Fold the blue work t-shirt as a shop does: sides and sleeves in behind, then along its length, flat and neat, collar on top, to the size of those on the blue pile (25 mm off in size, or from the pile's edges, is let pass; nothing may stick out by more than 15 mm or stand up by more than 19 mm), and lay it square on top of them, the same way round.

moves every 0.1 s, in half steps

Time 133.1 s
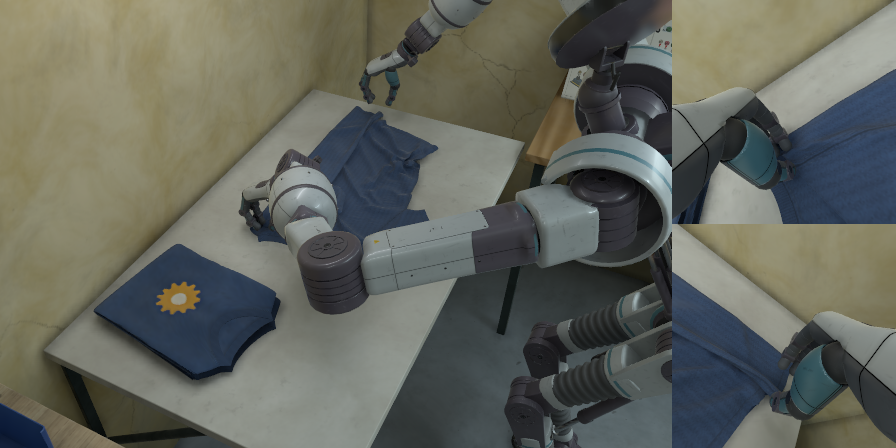C541 R535774711500600500406500535038t521529653i530587655m506587654e627634671 L454791585500600501590501456016t521461653i529424654m506424654e499712461

R543486445500490500500
R550488437500488500500
R554490436500488500500
R552492432498488499500
R552494432498488499500
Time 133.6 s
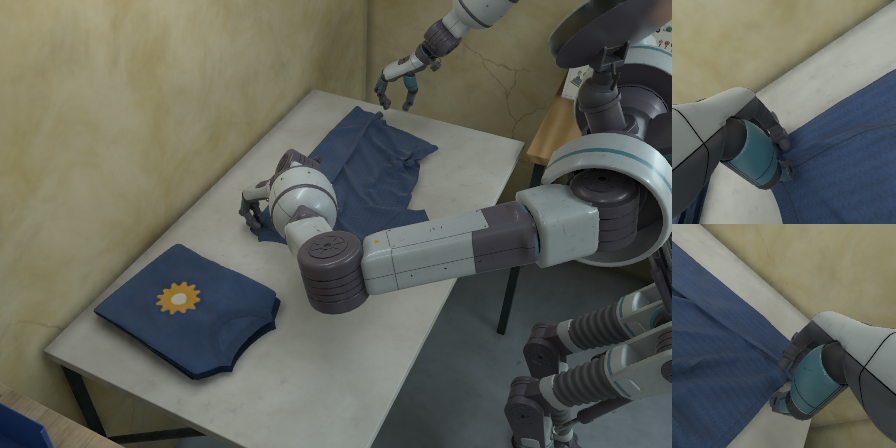C541 R548771696499600501403499526038t521529653i530587655m506587654e649633676 L455791585500600501590501456016t521461653i529424654m506424654e499712461

R550498435498486499500
R547502441498486499500
R546512445498482499500
R544518448498480499500
R539524454498480499500
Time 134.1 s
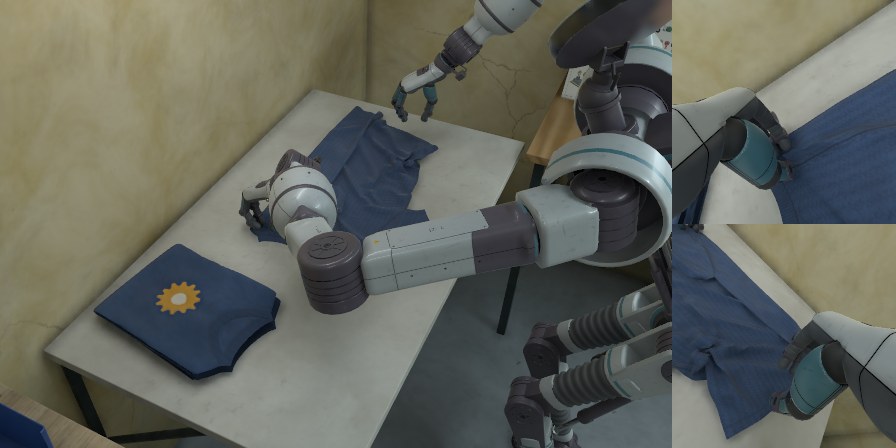C541 R559771682500600501401499514038t521529653i530587655m506587654e664635678 L455791585500600501590501456016t521461653i530424654m506424654e499712461

R529526462498484499500
R522524471498488499500
R517518480498490499500
R508510491
hold
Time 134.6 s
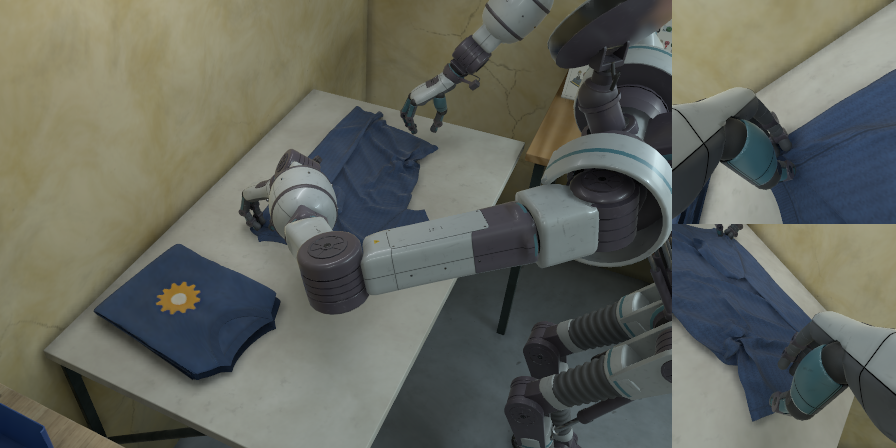C541 R566776674500600500400500502038t521529653i530587655m506587654e668638679 L455791585500600501590501456016t521461653i530424654m506424654e499712461

hold
hold
R507522495500506500500
R513542490500510500500e542568528
R520558485500512500500e553590534
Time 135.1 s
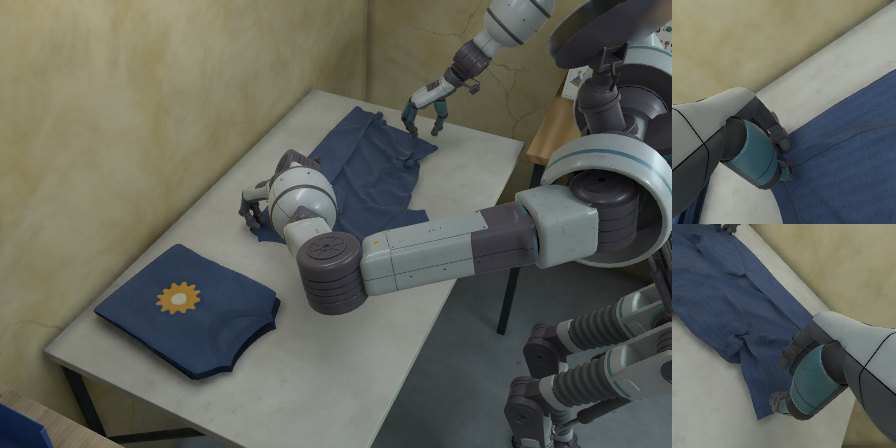C541 R567780673500600500400500505038t521529653i530587655m506587654e671644682 L455791585500600501590501456016t521461653i530424654m506424654e499712461

R516550487500512500500
R511534491
hold
hold
hold
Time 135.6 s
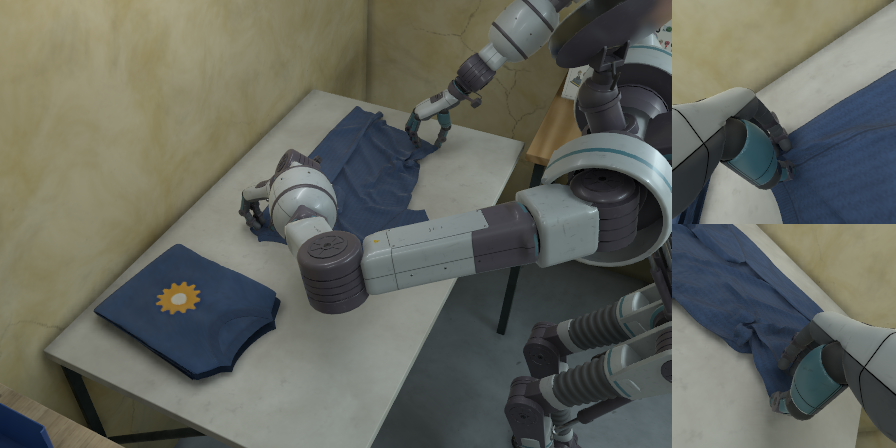C541 R569787671500600500401500510038t521529653i530587655m506587654e677655685 L455791585500600501590501456016t521461653i530424654m506424654e499712461

hold
R499504502
R499510502
R499512502
R500510500
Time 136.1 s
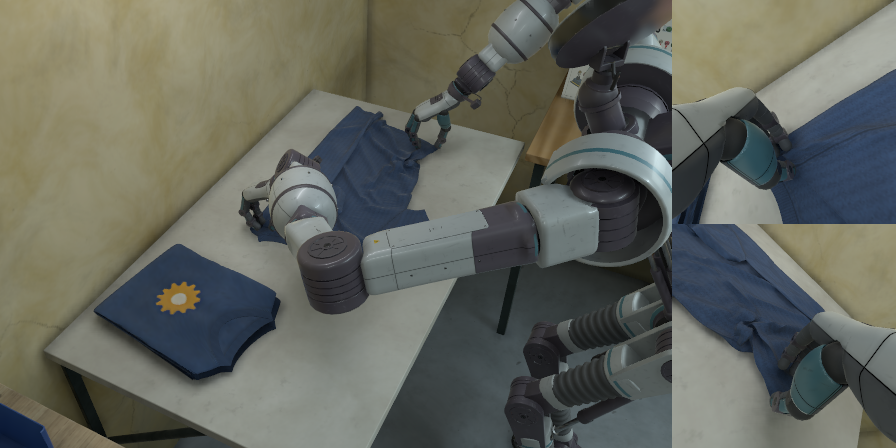C541 R569788671500600500401500510038t521529653i530587655m506587654e677656686 L455791585500600501590501456016t521461653i530424654m506424654e499712461

R498508499
R498506499
R499506502
R499506502
R499506502
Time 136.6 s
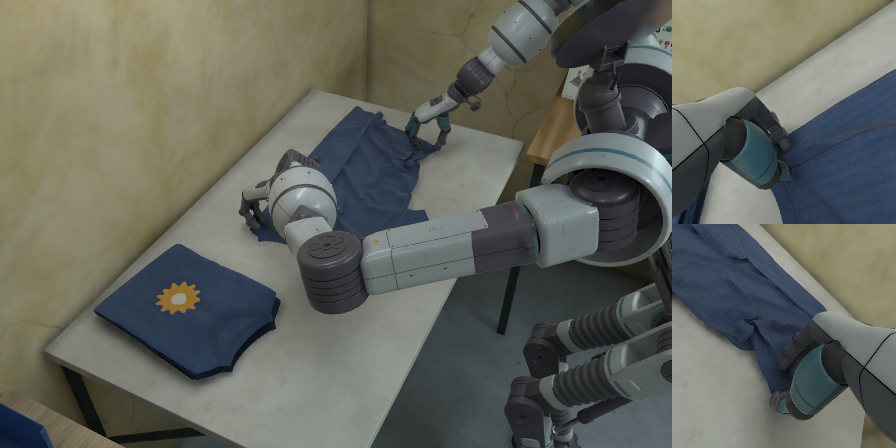C541 R569790671500600500401500510038t521529653i530587655m506587654e678658686 L455791585500600501590501456016t521461653i530424654m506424654e499712461

R499506502
R500506500
R500506500
R500506500
R499506502
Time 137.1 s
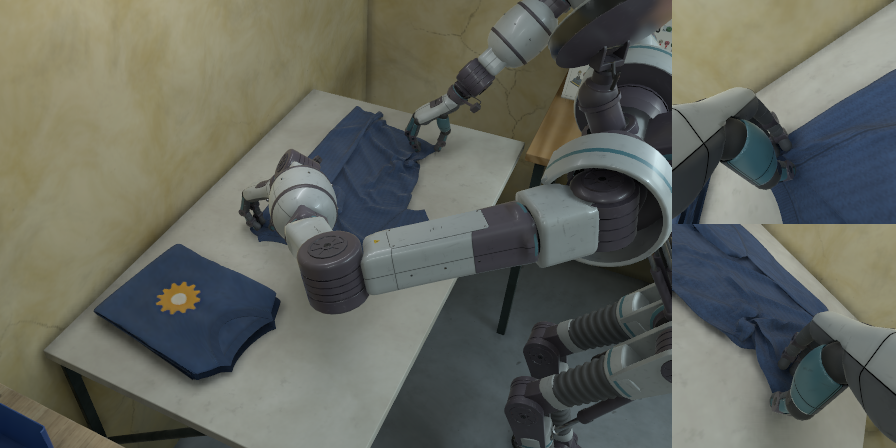C541 R569791671500600500401500510038t521529653i530587655m506587654e678659687 L455791585500600501590501456016t521461653i530424654m506424654e499712461

hold
hold
Rt500502500i500499500m500499500 L500510500
Rt500505500i500495500m500496500
R500506500
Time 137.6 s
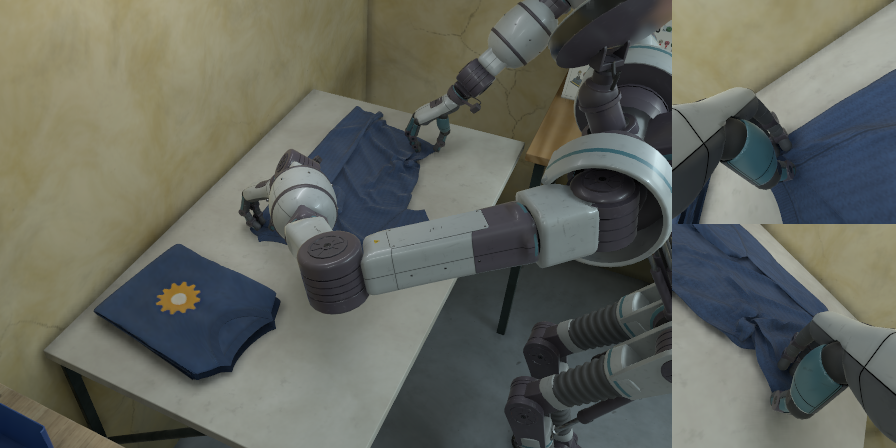C541 R569791671500600500401500510032t521532653i530584655m506585654e678660687 L455791585500600501590501456016t521461653i529424654m506424654e499712461

Rt500505500i500495500m500496500
R500504500t500504500i500495500m500496500
Rt500504500i500495500m500496500
R500506500t500504500i500495500m500496500
Rt500504500i500495500m500496500
